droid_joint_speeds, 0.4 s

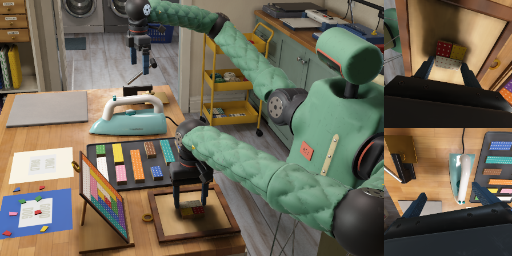R joints 8 107 17 113 -64 105 -152, 527 -568 1135, 0 0 -100, 0 100 0, 110. L joints 112 31 -100 120 107 -82 -19, 602 -3 933, 0 0 -100, 97 -25 0, 65. Torso joints 478. Camera 1068 863 1669, -42 -78 -46, -89 46 3

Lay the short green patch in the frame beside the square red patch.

[0.00, 0.00, 0.00, 0.00, 0.00, 0.00, 0.00, 0.00, 0.05, -0.01, 0.01, -0.01, 0.04, -0.01, 0.02, 0.41, -0.001]
